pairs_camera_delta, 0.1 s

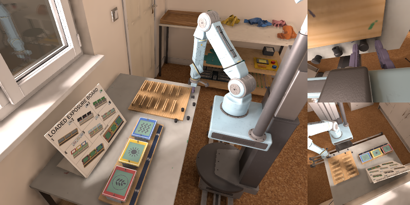R 294 -87 1498, 1 75 66, 28 -63 72, 35. Base. Camera 1665, -1 -76 -65

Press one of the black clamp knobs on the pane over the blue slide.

position x=+0 y=+1 z=+1 rotation rx=+0.1 ry=+0.0 rz=+0.0 | base forward=+0 left=+0 turn_left=+0.0
